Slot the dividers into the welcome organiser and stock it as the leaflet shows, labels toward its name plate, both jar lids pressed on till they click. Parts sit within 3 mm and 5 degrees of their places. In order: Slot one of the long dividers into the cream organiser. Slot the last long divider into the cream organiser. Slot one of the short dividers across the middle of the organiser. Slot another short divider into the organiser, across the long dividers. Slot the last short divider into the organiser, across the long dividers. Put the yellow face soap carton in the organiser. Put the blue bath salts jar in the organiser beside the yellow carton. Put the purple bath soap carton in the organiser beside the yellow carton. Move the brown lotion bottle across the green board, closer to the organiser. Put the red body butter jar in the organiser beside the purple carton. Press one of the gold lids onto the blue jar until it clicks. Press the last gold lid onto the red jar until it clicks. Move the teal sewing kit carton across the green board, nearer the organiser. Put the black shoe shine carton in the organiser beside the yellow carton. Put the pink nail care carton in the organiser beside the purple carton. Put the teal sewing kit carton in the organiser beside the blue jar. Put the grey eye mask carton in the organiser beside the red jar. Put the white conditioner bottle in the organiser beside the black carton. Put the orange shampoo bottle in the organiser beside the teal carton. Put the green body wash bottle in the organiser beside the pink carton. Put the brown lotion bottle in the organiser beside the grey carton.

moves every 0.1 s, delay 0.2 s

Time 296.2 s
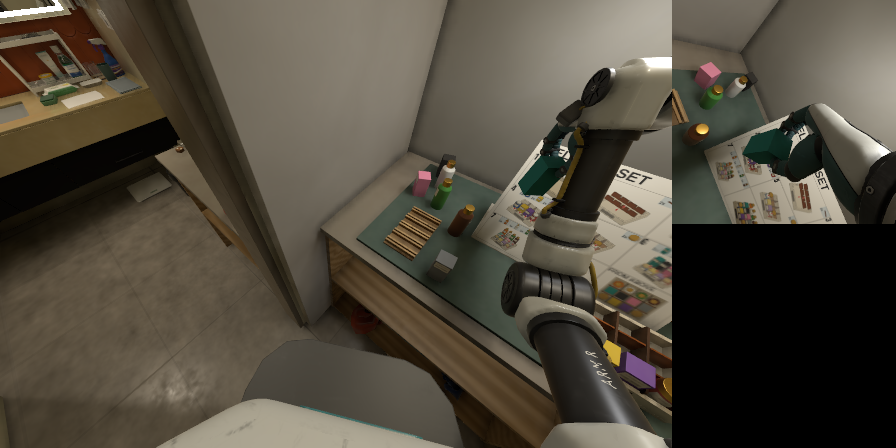C551 R620578351521598503512495599037t515519624i523570626m506571625r490542556l478542551e587594285

hold
hold
R498499499500499500500
R498503497500493500500
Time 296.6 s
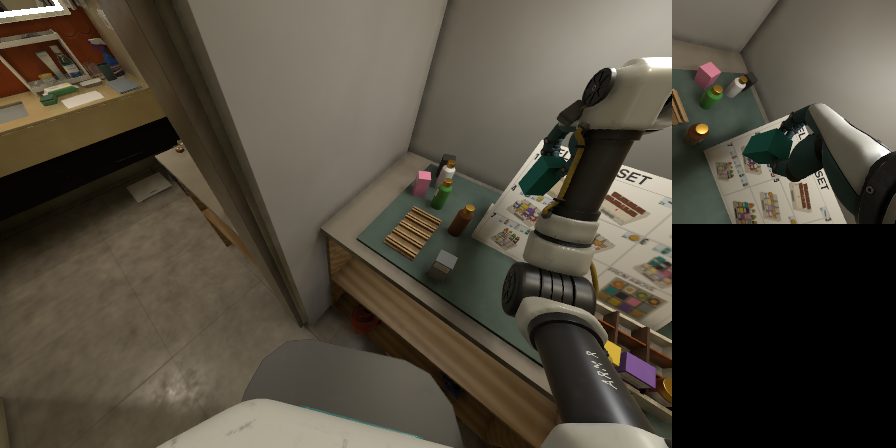C551 R620578351521598503512495599037t515519624i523570626m506571625r490542556l478542551e587594285

R498509495500487500500
R499515492500480500500
R498518490500475501500
R498520488499472501500
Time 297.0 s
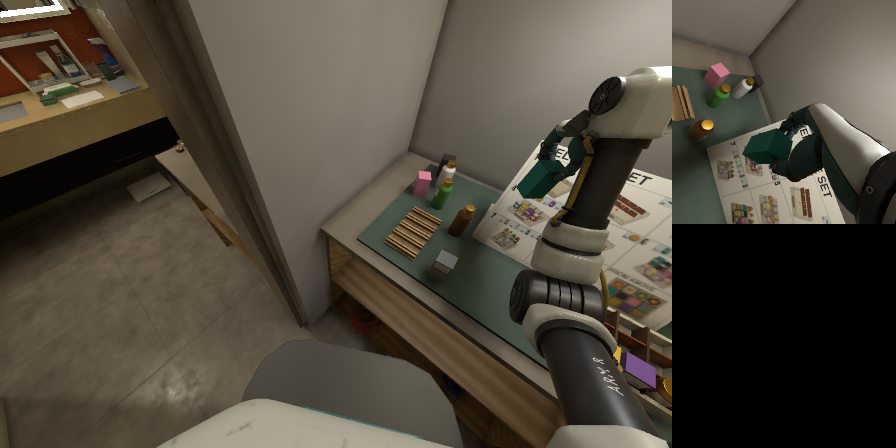C551 R620580350521598505501495600037t515519624i523570626m506571625r490542556l478542551e590596282

R497521487499472501500
R497522486499472501500
R498522485500472501500
R499523483500472501500
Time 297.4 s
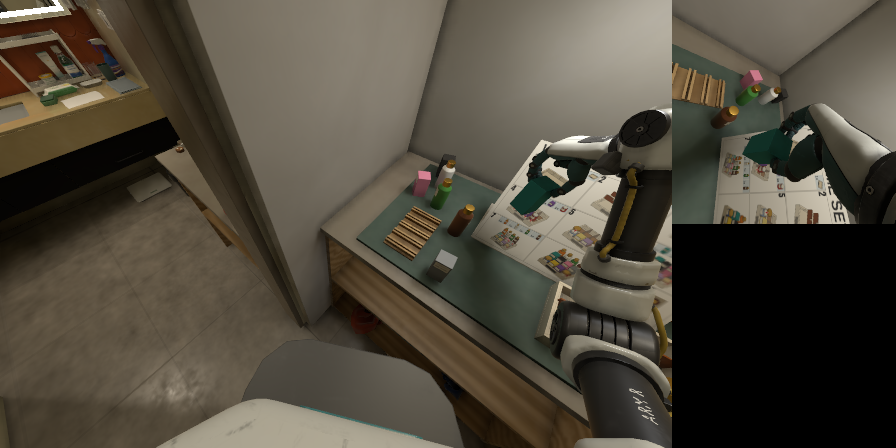C551 R619589346517598511464496593037t515519624i523570626m506571625r490542556l478542551e602598269

R499525481499471500500
R500526478499471500500
R500527475499472500500
R501529470500472500500
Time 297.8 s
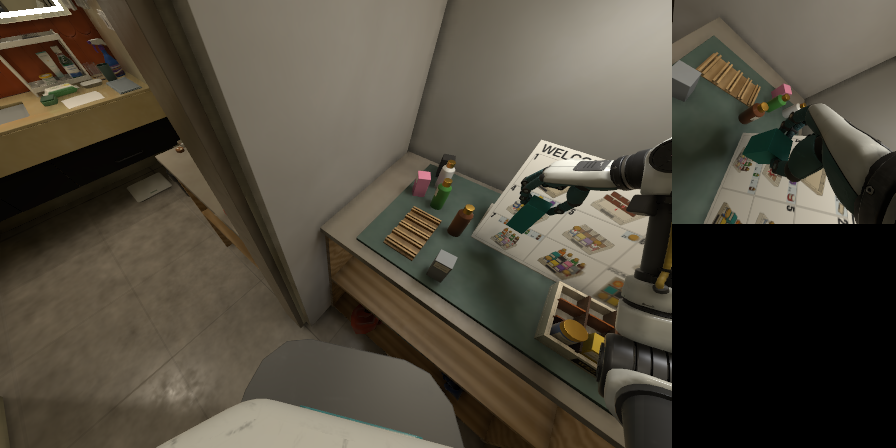C551 R619601339512598516428498569037t515519624i523570626m506571625r490542556l478542551e612597254

R502530467500472499500
R502531465500473499500t501510499m500495498r500501500
R502532467499475499500
R501530475499481499500
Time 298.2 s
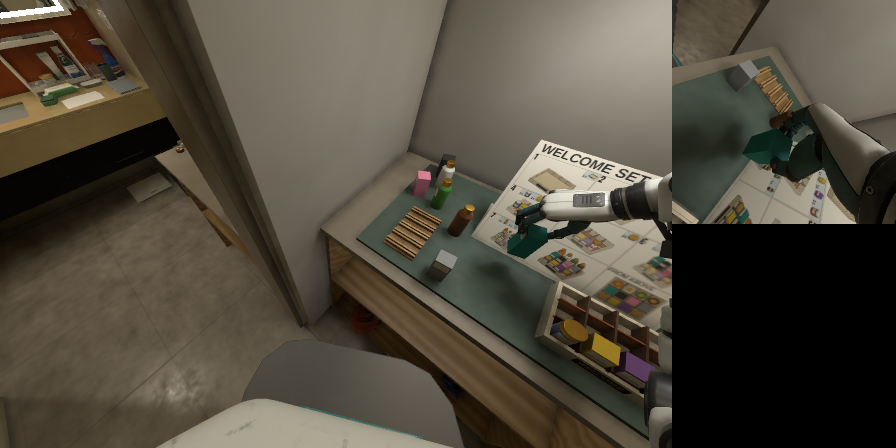C551 R620613327506598519407499537036t515519624i523570626m506571625r490543556l478542551e618595242

R500524485500488499500
R499514493
R499504497
hold
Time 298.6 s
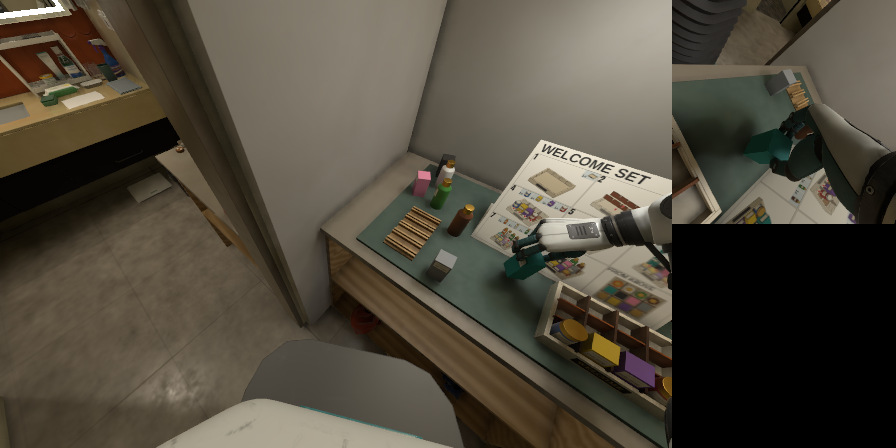C551 R621623320504598520402500519036t515519624i523570626m506571625r490543556l478542550e618596238

hold
hold
R498504500497501500500
R497509500496501500500
R497511500497501499500
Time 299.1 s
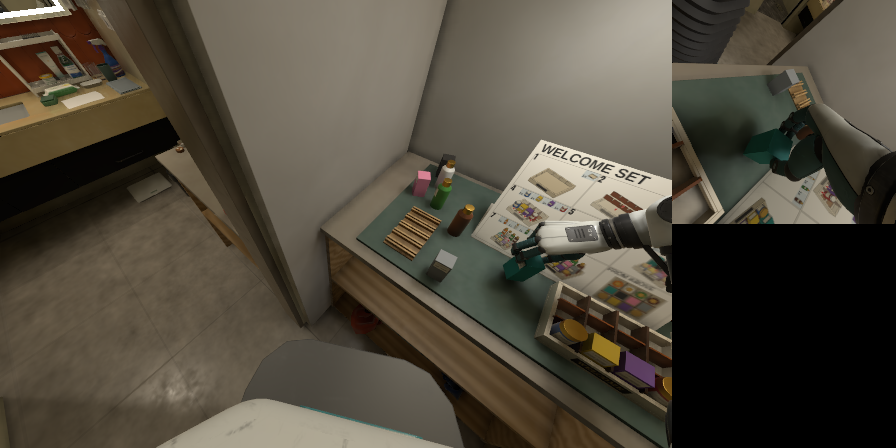C551 R621624320504598520402500519036t515519624i523570626m506571625r490543556l478542550e618596237

R498508500
R499504499
R499500499500500500500
hold
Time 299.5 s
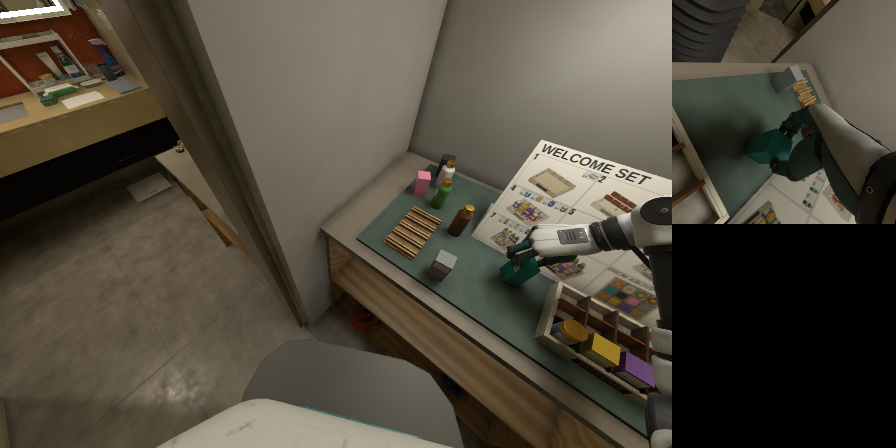C551 R620628320505599516402501520036t515519624i523570626m506571625r490543556l478542550e616599239

hold
Rt501508499i500495499m500497499
Rt500503500i500498500m500499500
Rt500499500i500501500m500501500
Rt500497500i500503500m500503500
Rt500495500i500505500m500505500
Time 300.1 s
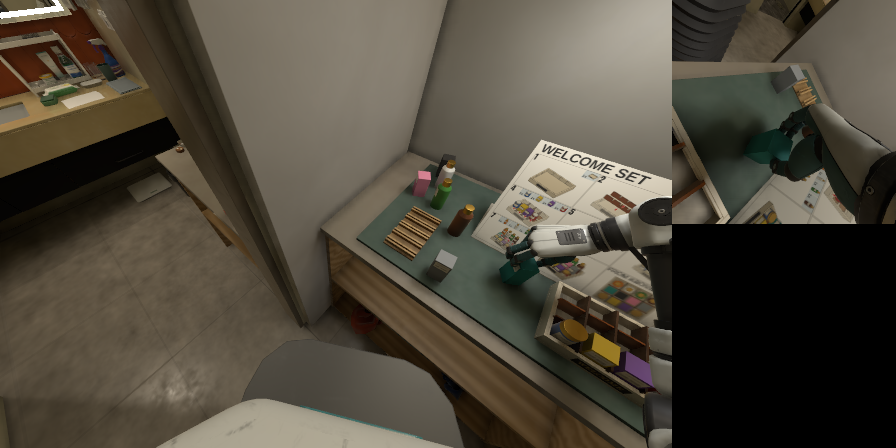C551 R620628320504599516402501520038t515518624i524570626m506571625r490543556l478542550e616599239

Rt500491499i500513499m500510500r500498504l501498504
Rt500495500i500510500r500499503l501497504
Ri500505499r500498506l500499504
Rr500500504l500500502
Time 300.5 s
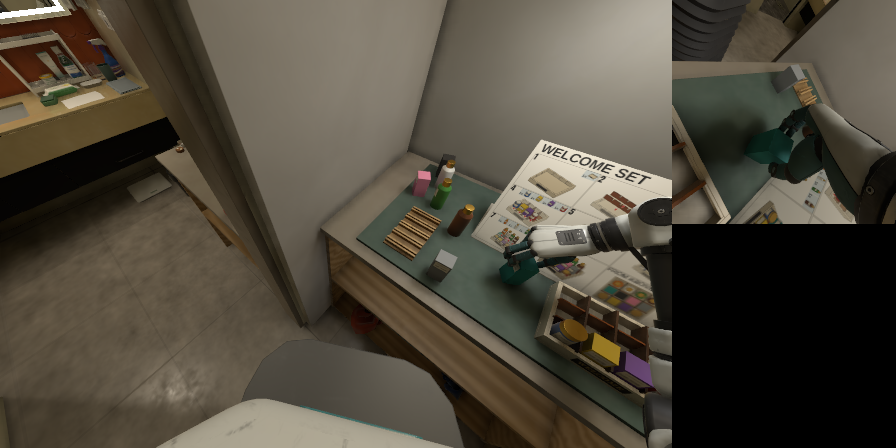C551 R620629320504599516402501520056t515510624i524582625m506581625r490542559l478540553e616599239

Rt500501500r500500504l500500502
Rr500500502
Ri500500501r500500502l500500502
R499497499r500500502
R499491499l501500502
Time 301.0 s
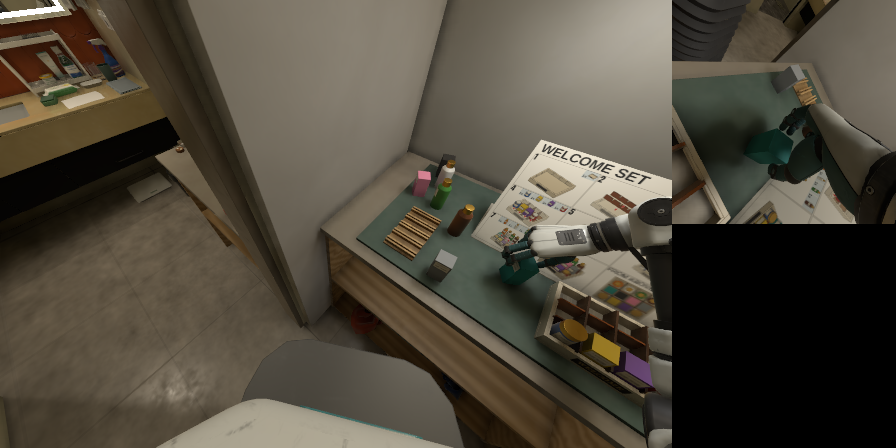C551 R620629320504599516402501520056t515511624i524582625m506582625r490541564l478540556e616599239

R499484499r500499501
R502475499501501500500r500499501
R507470499501502500500l500500501
R517468498503506500500
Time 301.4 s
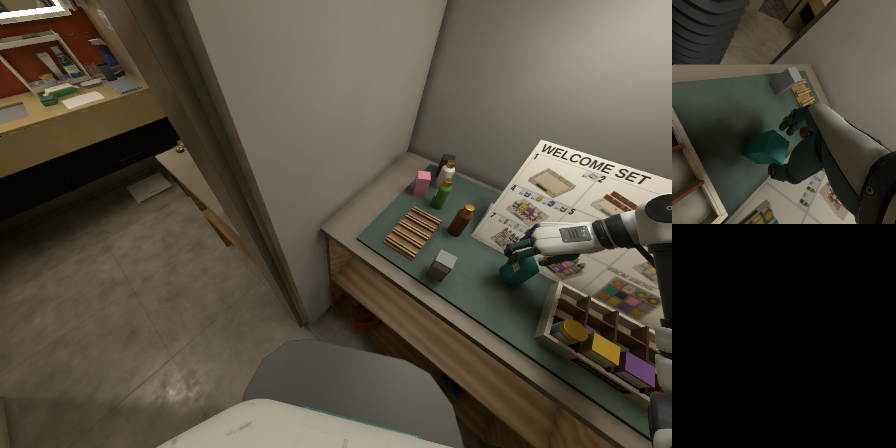C551 R620625320504599516402501520056t515511624i524582626m506582625r490541566l479540559e617598239

R523470498504509501500
R523474499504510501500
R515480500503509501500
R507488500
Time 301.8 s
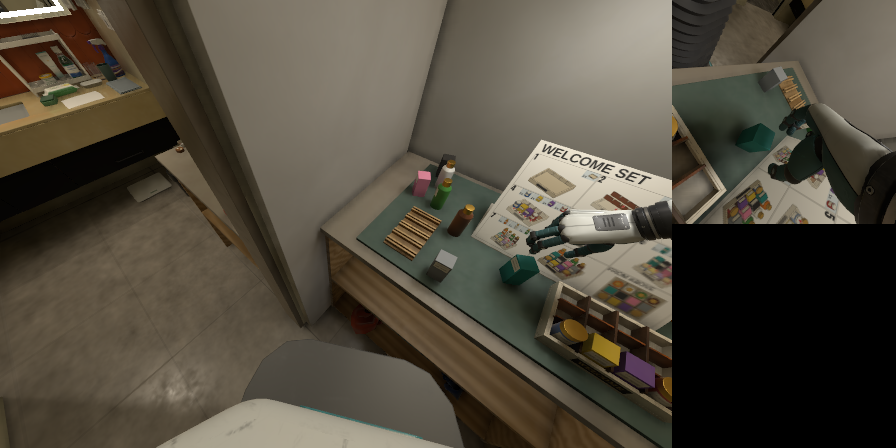C551 R628613319505598519404499529056t515511624i524582626m506582625r490540566l478540559e622590237

R502494499501502500500
hold
hold
hold
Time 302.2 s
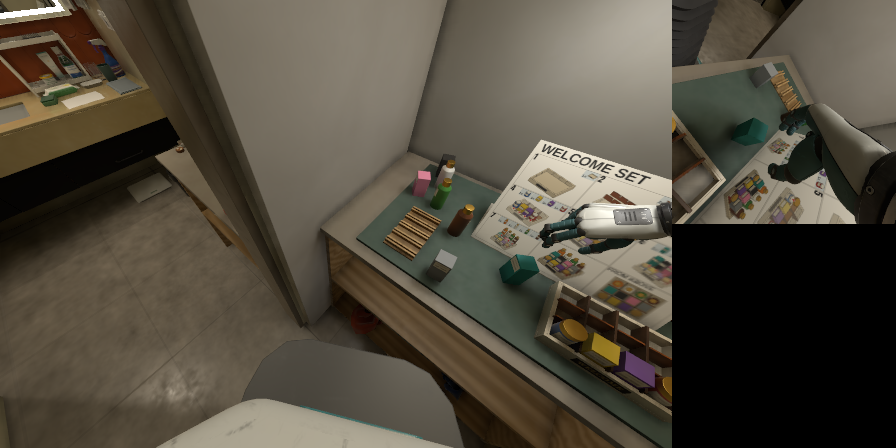C551 R631610320506598521406498535056t515511624i524582626m506582625r490540566l478540559e624586235

B502500505
B508501519
R498499501 B516502536
B522502549
B523502552
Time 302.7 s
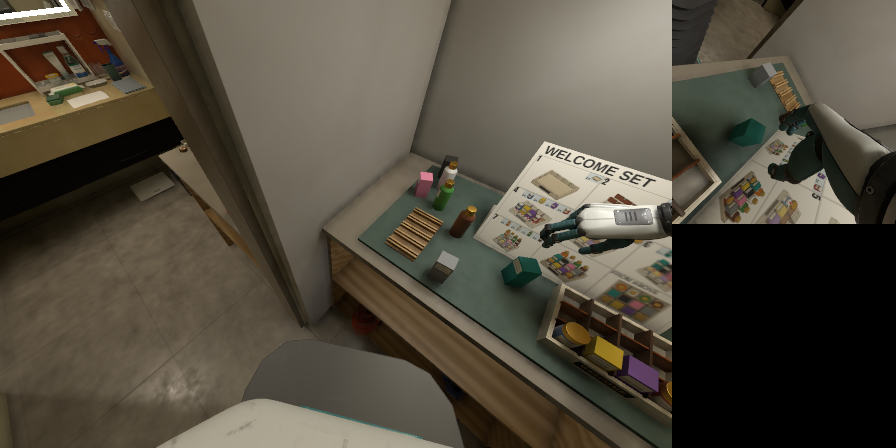C551 R631609320506597522406498535056t515511624i524582626m506582625r490540566l478540559e624586236

B521502546
B513502530
B505501512
B501500503
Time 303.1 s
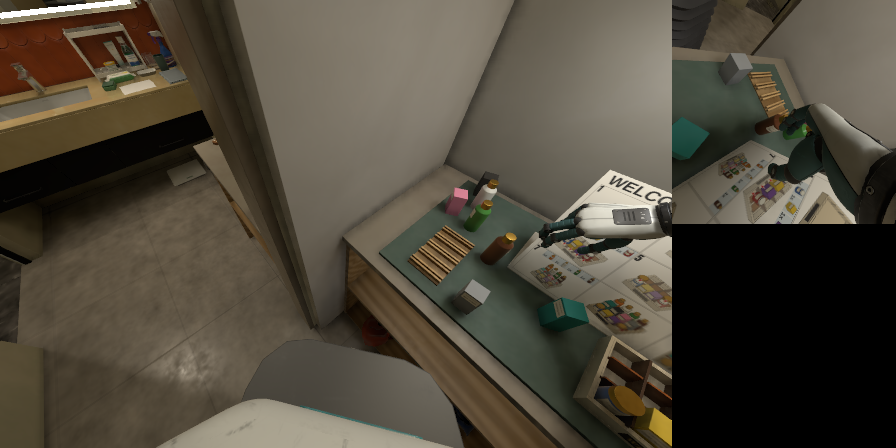C552 R631610320506598521406498535056t515511624i524582626m506582625r490540566l478540559e623586233

B500500502
B501500504
B502500505
B504500507
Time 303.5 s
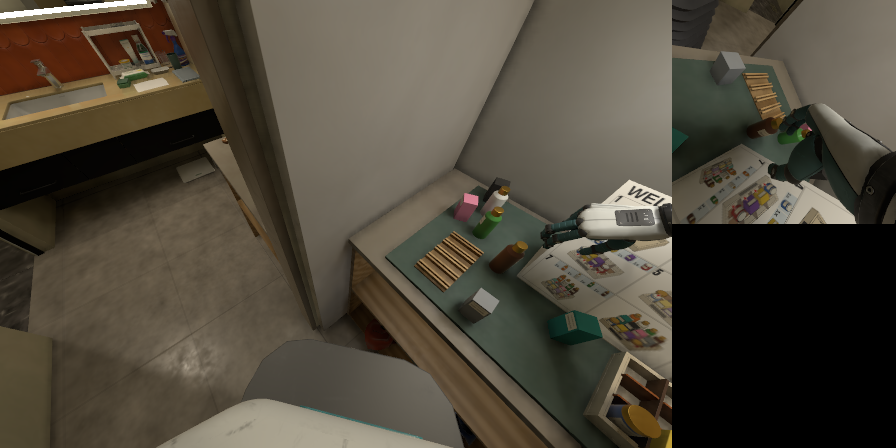C551 R631610320506598521406498535056t515511624i524582626m506582625r490540566l478540559e624586236

B504500508
B505500510
B505501511
B505501512
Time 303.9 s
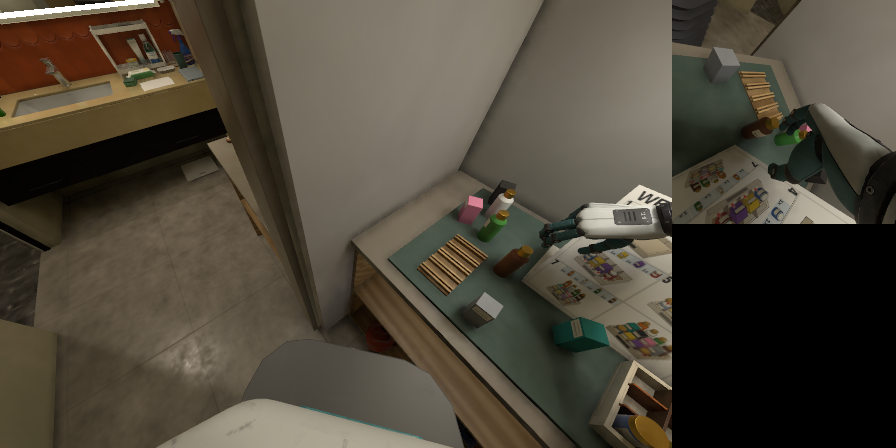C551 R631610320506598521406498535056t515511624i524582626m506582625r490540566l478540559e624586234

B506501514
B507500515
B507500516
B507501516
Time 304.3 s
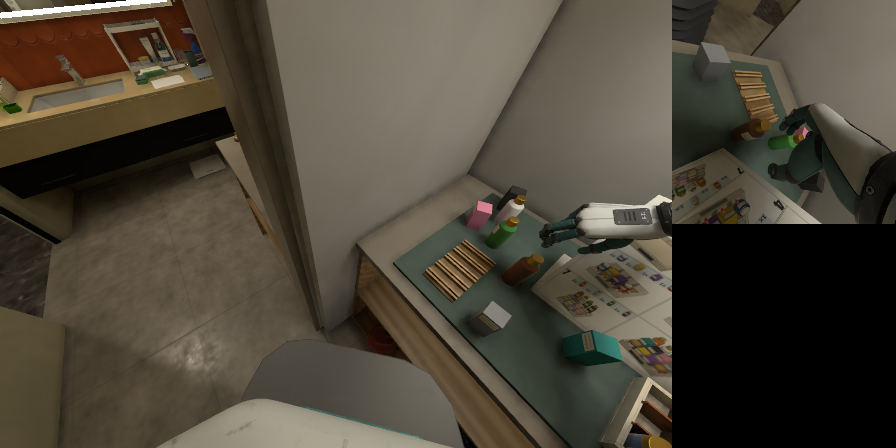C551 R631610320506598521406498535056t515511624i524582626m506582625r490540566l478540559e624586236

B507501516
B507501517
B508500518
B508500518
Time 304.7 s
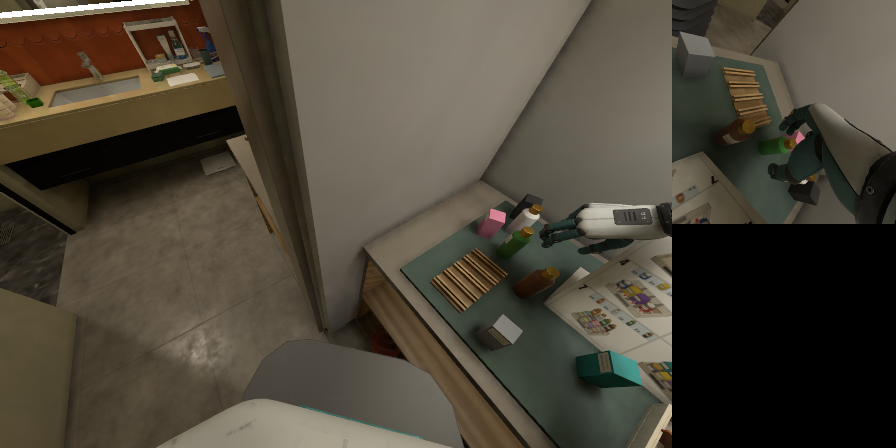C551 R631610320506598521406498535056t515511624i524582626m506582625r490540566l478540559e624586234

B508501518
B508501518
B508501518
B507501518
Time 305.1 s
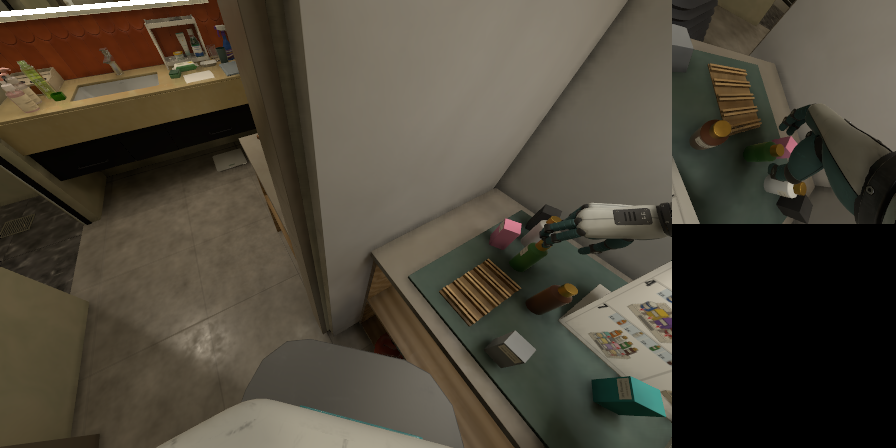C551 R631610320506598521406498535056t515511624i524582626m506582625r490540566l478540559e623586234

B507501517
B507500516
B507500516
B507500515
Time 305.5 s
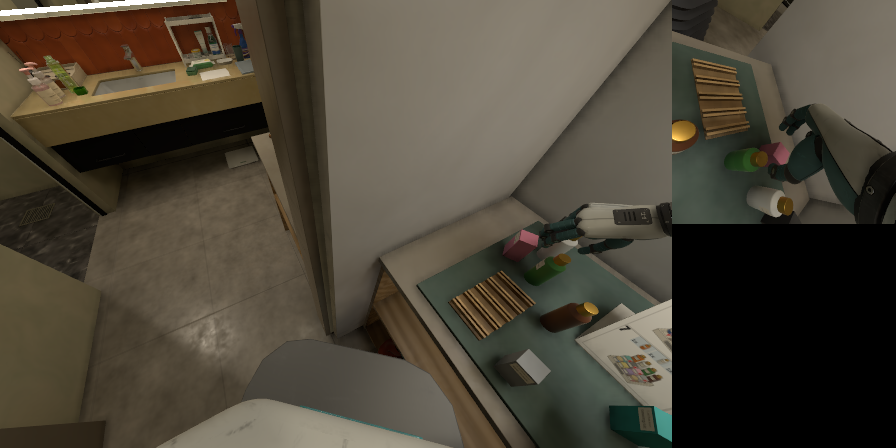C551 R631610320506598521406498535056t515511624i524582626m506582625r490540566l478540559e624586234

B506501513
B505501512
B505500512
B505500511
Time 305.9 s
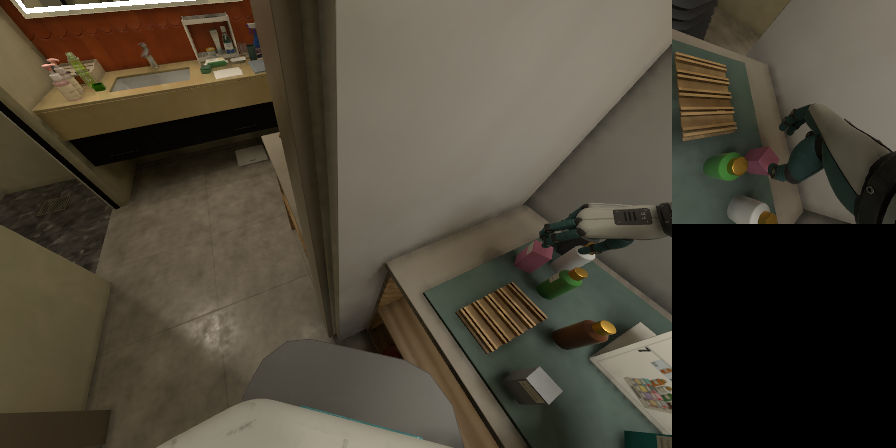C551 R631610320506598521406498535056t515511624i524582626m506582625r490540566l478540559e623586235

B504500509
B503500507
B503500506
B502501505
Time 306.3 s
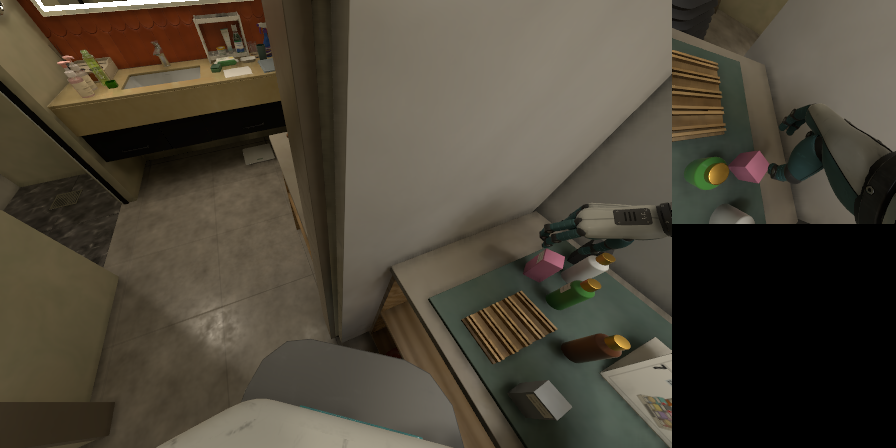C551 R631610320506598521406498535056t515511624i524582626m506582625r490540566l478540559e624586234

hold
B501500501
hold
hold
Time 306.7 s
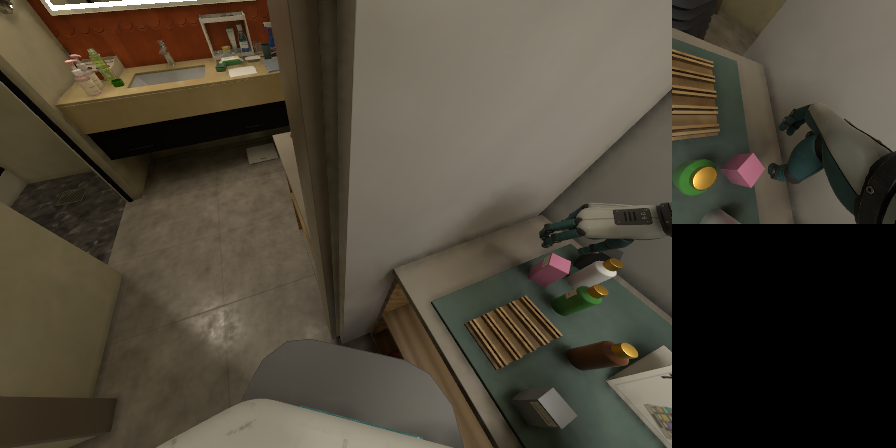C551 R631610320506598521406498535056t515511624i524582626m506582625r490540566l478540559e624586234

hold
hold
hold
hold
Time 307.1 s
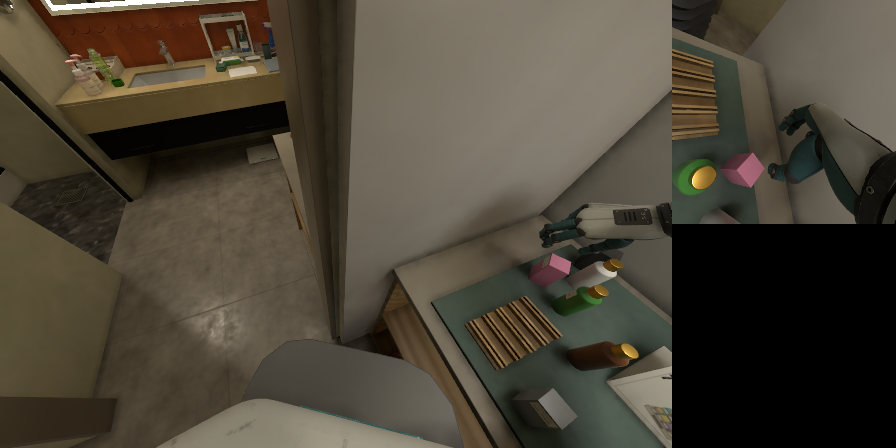C551 R631610320506598521406498535056t515511624i524582626m506582625r490540566l478540559e624586234

hold
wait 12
R512500504500502499500
R526501509501505499500
R542503514501509498500
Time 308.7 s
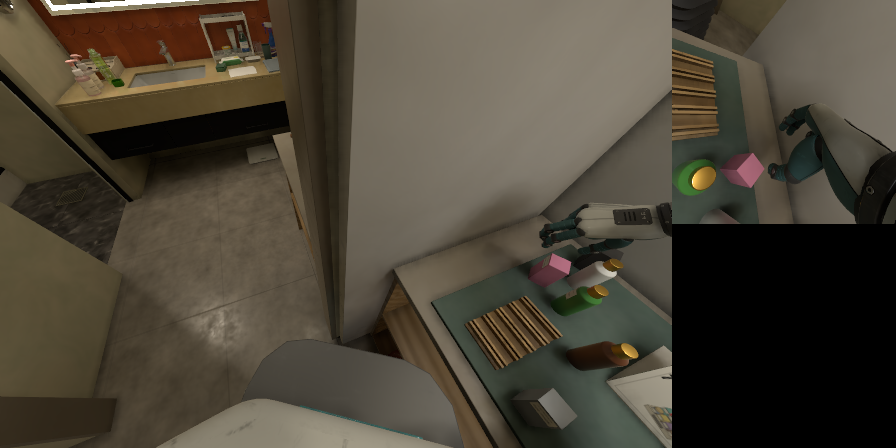C551 R631610320506598521406498535056t515511624i524582626m506582625r490540566l478540559e623586236

R550505515501512498500
R555507513501515498500
R556508509501517498500
R555512503502520497500
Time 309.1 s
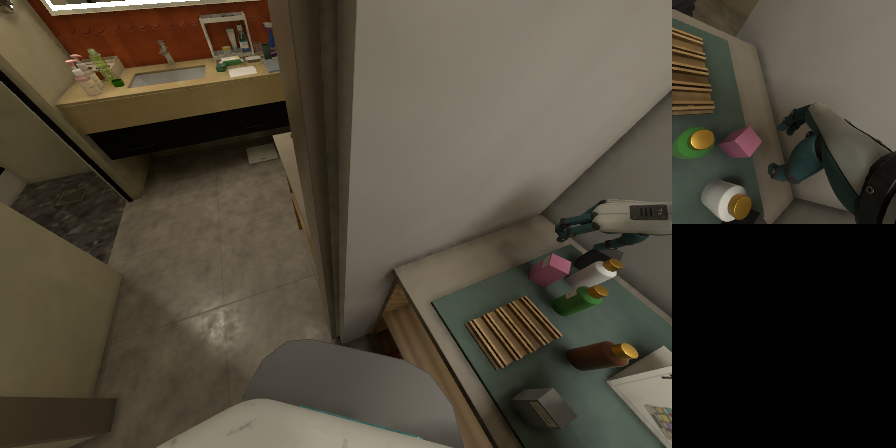C551 R646612325509597521411499545056t515511624i524582626m506582625r490540566l478540559e621587245

R550515498502522497500
R541515495501520497500
R531512495501516497500
R516506496501509498500
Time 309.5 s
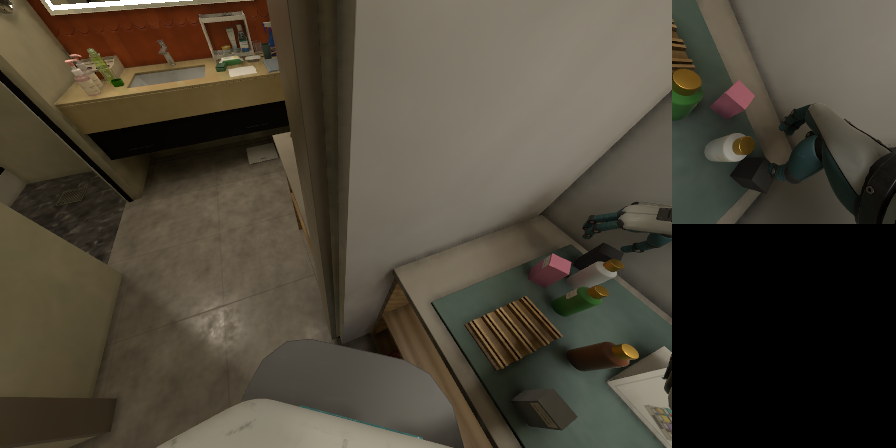C551 R668617327516597520425499566056t515511624i524582626m506582625r490540566l478540559e619582255

hold
hold
R498498499
hold
